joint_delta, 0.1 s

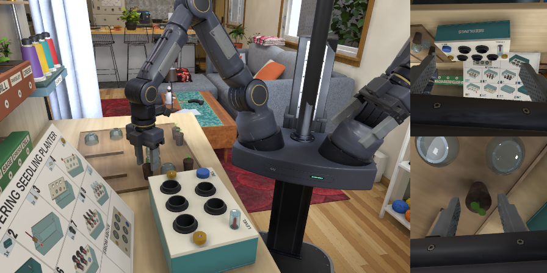R joints 37 19 5 106 -25 48 -1, 367 -436 921, -1 0 -100, 27 96 0, 48. L joints -2 -2 8 118 23 47 -72, 387 87 1123, 28 -62 -74, 91 40 0, 110. Torso joints 528. Base. Camera 1045 -21 1364, -86 -29 -41, -33 94 2

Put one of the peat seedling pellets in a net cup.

R500501499501499497501500 L500500500500501500499500 B500500500
